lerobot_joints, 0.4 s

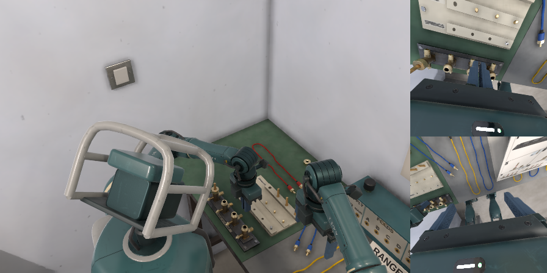R joints 99 22 -74 98 -78 108 -101, 413 -51 267, 0 0 -100, 0 -100 0, 110. L joints 57 57 -57 123 -103 103 -114, 375 235 91, 1 0 -100, 10 -99 0, 5. Torso joints 352. Base. Camera -5 -517 1096, 26 73 -64, 92 -39 -8
{"right_j1.pos": 99.3, "right_j2.pos": 21.9, "right_j3.pos": -74.1, "right_j4.pos": 97.9, "right_j5.pos": -78.2, "right_j6.pos": 107.7, "right_j7.pos": -100.9, "right_grip.pos": 100, "left_j1.pos": 56.6, "left_j2.pos": 56.7, "left_j3.pos": -56.5, "left_j4.pos": 123.3, "left_j5.pos": -102.8, "left_j6.pos": 103.1, "left_j7.pos": -114.3, "left_grip.pos": 5, "t1.pos": 351.6, "forward.pos": 0.0, "left.pos": 0.0, "turn_left.pos": 0.0}

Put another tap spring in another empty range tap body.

{"right_j1.pos": 99.3, "right_j2.pos": 21.9, "right_j3.pos": -74.0, "right_j4.pos": 97.9, "right_j5.pos": -78.2, "right_j6.pos": 107.8, "right_j7.pos": -100.9, "right_grip.pos": 100, "left_j1.pos": 56.3, "left_j2.pos": 63.3, "left_j3.pos": -56.8, "left_j4.pos": 131.4, "left_j5.pos": -99.3, "left_j6.pos": 101.3, "left_j7.pos": -111.3, "left_grip.pos": 0, "t1.pos": 351.4, "forward.pos": 0.0, "left.pos": 0.0, "turn_left.pos": 0.0}
